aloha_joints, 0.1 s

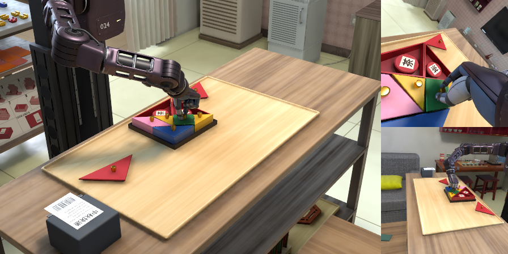R joints 86 40 -105 84 125 -54 -69, 493 -86 62, -1 0 -100, -13 99 0, 4, tips 13 26 105, 13 48 106, 5 37 55, -8 35 50, -18 34 45. Torso joints 617. Base. Camera 1377 -1167 838, -54 68 -51, 79 62 -1
[1.495, 0.689, -1.833, 1.473, 2.179, -0.934, -1.204, 0.05, 0.013, 0.026, 0.105, 0.013, 0.048, 0.106, 0.005, 0.037, 0.055, -0.008, 0.035, 0.050, -0.018, 0.034, 0.045, 0.617, 0.000, 0.000, 0.000]

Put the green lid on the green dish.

[1.484, 0.684, -1.830, 1.462, 2.177, -0.931, -1.212, 0.00, 0.014, 0.032, 0.103, 0.014, 0.043, 0.104, 0.005, 0.037, 0.056, -0.008, 0.035, 0.050, -0.018, 0.034, 0.045, 0.617, 0.000, 0.000, 0.000]
